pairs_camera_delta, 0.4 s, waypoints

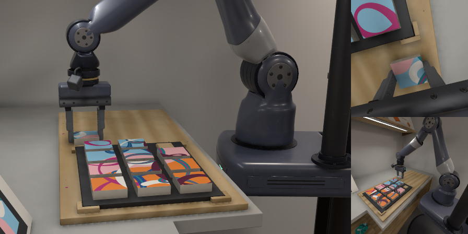R -202 43 1080, -2 97 24, -97 5 -26, 54. Camera 338, 2 -97 -25

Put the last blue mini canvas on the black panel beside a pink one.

position x=+7 y=-28 z=-9 grip=-9
